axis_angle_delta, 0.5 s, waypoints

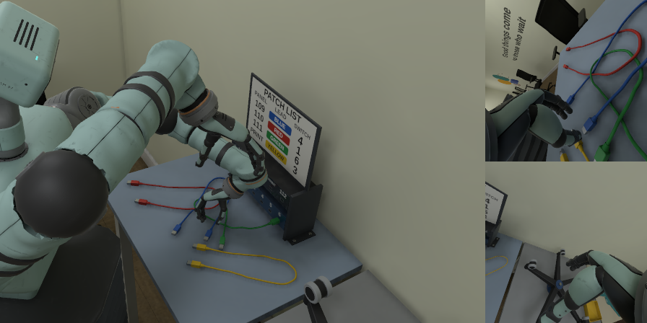R 405 -1 1308, 0 0 -100, 100 0 0, 81, tips 13 -10 103, 18 89 104, 3 90 105. L 359 334 846, -6 -28 -96, 98 -21 0, 31, tips 12 -18 105, 20 -61 106, 5 -61 106. Base. Camera 420 -664 1824, 1 80 -61, 100 4 8

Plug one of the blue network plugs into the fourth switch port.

right position: 0.0 0.0 0.0
left position: -0.3 -0.2 -5.1; rotation: 0.05 -0.05 -1.00 4.8; gripper: 3.1; thumb: 0.0 0.0 0.0; middle: 0.0 0.0 0.0
base: 0.0 0.0 0.0
